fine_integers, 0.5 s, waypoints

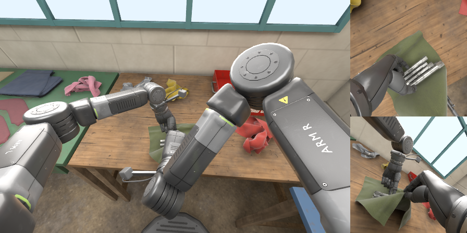R 364 27 934, 54 -7 -84, 83 -11 55, 0, tips 14 41 125, 21 51 126, 4 50 126, -13 47 121, -27 49 109. L 442 35 842, -70 -30 -65, -69 8 71, 36, tips 14 -12 124, 15 -84 125, 6 -43 74, -10 -40 66, -21 -39 60. Base. Head 4 46. Camera 93 7 1380, 66 5 -75, 7 -100 0
36384,2720,93435,20020,17509,5227,0,1413,4052,12513,2106,5069,12573,356,5004,12628,-1269,4700,12140,-2722,4888,10914,44208,3465,84222,16731,-15975,-4263,3646,1448,-1207,12432,1514,-8387,12531,609,-4319,7450,-961,-4041,6581,-2098,-3946,5962,0,0,0,702,8037

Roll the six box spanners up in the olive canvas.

36307,2687,93338,20027,17517,5219,0,1753,6652,11379,1955,3653,12004,488,4151,12235,-1262,4709,12110,-2729,4882,10914,43952,3442,84153,16710,-15959,-4297,3609,1455,-1186,12432,1513,-8257,12528,608,-4314,7453,-962,-4041,6581,-2123,-3948,5935,-5,8,0,716,8038
